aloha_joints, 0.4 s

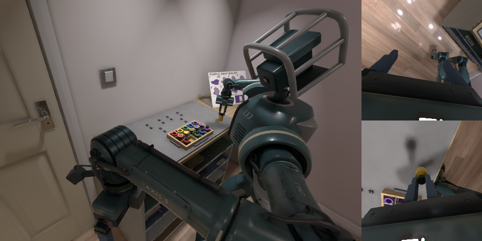R joints 82 122 -88 135 -90 84 -77, 199 -453 107, 0 0 -100, -100 -1 0, 18. L joints -8 109 17 103 110 -93 17, 375 450 245, 0 0 -100, 0 -100 0, 110. Torso joints 353. Base. Camera 221 643 650, 20 -84 -51, -96 -28 8
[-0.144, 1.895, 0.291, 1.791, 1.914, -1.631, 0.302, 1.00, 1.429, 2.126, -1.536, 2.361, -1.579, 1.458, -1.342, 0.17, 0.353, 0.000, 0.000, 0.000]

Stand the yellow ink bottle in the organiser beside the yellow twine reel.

[-0.144, 1.896, 0.292, 1.790, 1.915, -1.631, 0.301, 1.00, 1.442, 1.869, -1.322, 2.443, -1.447, 1.623, -1.005, 0.00, 0.353, 0.000, 0.000, 0.000]
